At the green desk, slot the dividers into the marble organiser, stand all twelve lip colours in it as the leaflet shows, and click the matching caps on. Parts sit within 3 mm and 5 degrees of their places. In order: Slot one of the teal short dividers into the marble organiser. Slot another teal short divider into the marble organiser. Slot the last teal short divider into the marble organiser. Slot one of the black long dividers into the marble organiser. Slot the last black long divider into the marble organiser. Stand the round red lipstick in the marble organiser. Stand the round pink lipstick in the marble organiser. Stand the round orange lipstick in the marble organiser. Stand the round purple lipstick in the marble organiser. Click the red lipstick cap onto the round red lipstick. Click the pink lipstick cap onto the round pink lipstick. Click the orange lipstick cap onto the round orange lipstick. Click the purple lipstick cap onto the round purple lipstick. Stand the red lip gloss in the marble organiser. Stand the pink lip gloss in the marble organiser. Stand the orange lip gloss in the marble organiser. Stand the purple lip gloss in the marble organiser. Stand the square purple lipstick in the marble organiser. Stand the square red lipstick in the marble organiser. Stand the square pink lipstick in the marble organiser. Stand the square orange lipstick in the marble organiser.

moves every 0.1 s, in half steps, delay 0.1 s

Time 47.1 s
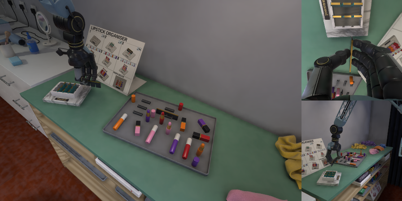C540 R425610418501600510517490598000t500486675i530510677m500509678r470509678e402443354

R397502516500494500500
R405504516500494500500
R424508514
R449514508500498500500
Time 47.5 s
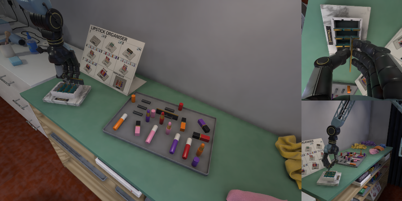C540 R403611422501600510513490599000t500486675i530510677m500509678r470509678e387443356

R472514504
R489506502
hold
hold
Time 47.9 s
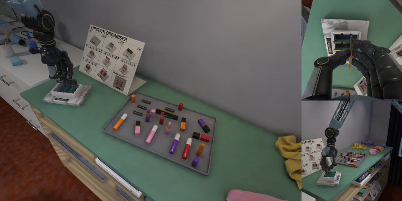C540 R395613423501600510512490599000t500486675i530510677m500509678r470509678e382445357

Ri500497499r500495498
R502502500502498500500
R500506500
R500510500502498500500
